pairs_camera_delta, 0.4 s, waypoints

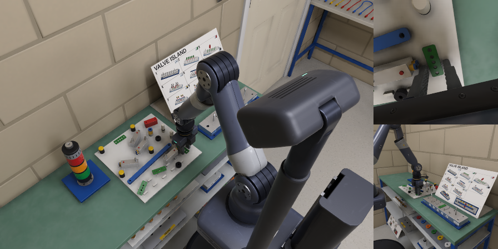R -8 105 1334, 0 64 77, 66 -58 48, 29. Base. Camera 1904, 0 -65 -76

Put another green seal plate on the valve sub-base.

position x=+0 y=+1 z=+2 rotation rx=-0.2 ry=+0.0 rz=-0.1 grip=-29 | base forward=+0 left=+0 turn_left=+0.0
